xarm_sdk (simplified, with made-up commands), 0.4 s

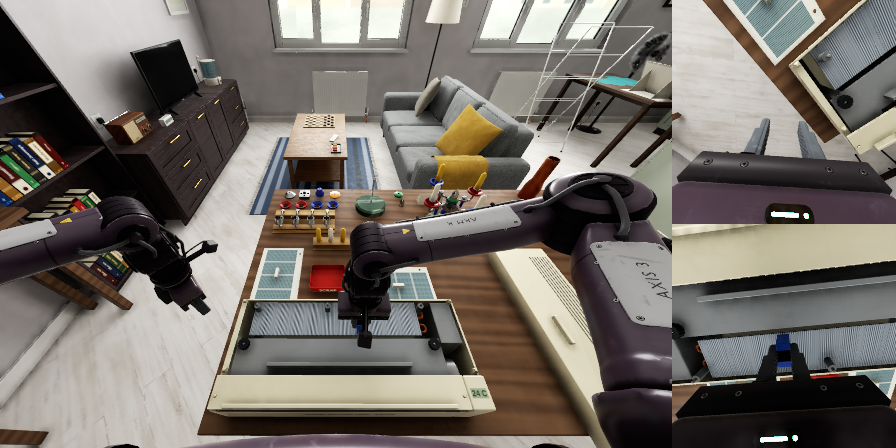R 360 -60 179, 0 -1 -100, 1 100 -1, 17. L 396 342 212, 0 0 -100, -71 -70 0, 40. Base. Head 0 45. Camera 137 2 756, 70 0 -71, 0 -100 0
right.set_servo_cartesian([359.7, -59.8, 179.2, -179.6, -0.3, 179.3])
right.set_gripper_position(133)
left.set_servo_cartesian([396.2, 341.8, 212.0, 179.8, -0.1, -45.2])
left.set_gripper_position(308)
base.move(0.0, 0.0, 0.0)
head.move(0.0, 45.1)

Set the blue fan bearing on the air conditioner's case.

right.set_servo_cartesian([377.5, 36.6, 173.1, -179.5, -0.2, 179.8])
right.set_gripper_position(0)
left.set_servo_cartesian([396.2, 341.6, 212.2, 179.9, -0.1, -45.2])
base.move(0.1, -0.2, 0.0)
